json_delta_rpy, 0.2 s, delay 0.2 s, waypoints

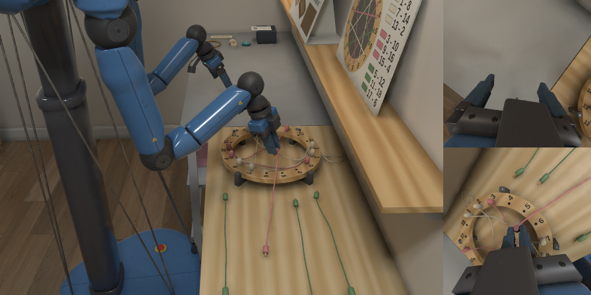R 487 -94 881, 33 -2 -95, -64 -74 -21, 13. L 387 404 904, 42 20 -89, 37 -93 -3, 94. Base. Camera 215 -1175 1578, 9 84 -53, 99 -12 -2

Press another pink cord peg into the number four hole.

{"right": {"position": {"x": 56.8, "y": -14.6, "z": -23.1}, "rotation": {"roll": -21.2, "pitch": -9.0, "yaw": 15.8}, "grip": 0.00}, "left": {"position": {"x": 0.5, "y": -0.2, "z": -0.2}, "rotation": {"roll": 0.0, "pitch": -0.1, "yaw": -0.4}}, "base": {"forward": 0.4, "left": 0.3, "turn_left": 0.0}}
